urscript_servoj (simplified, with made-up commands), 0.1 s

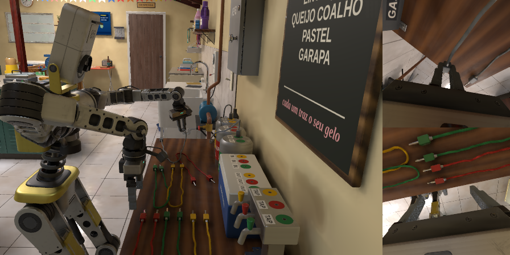R joints -30 121 24 126 108 -67 47, 344 -291 102, 0 0 -100, 0 -100 0, 110. L joints 73 70 -68 90 69 -94 -48, 471 471 85, 12 24 -96, -89 -39 -21, 17. Torso joints 410. Base. Camera 489 -1087 553, 2 96 -28, 100 -1 2
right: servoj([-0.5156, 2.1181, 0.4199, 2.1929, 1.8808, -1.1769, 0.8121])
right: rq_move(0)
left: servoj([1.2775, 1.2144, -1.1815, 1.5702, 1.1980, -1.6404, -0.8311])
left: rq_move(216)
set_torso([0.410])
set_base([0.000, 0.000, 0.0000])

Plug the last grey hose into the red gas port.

left: servoj([1.2770, 1.1897, -1.1396, 1.5008, 1.2299, -1.5759, -0.7621])
left: rq_move(255)
set_base([0.000, 0.000, -0.0003])
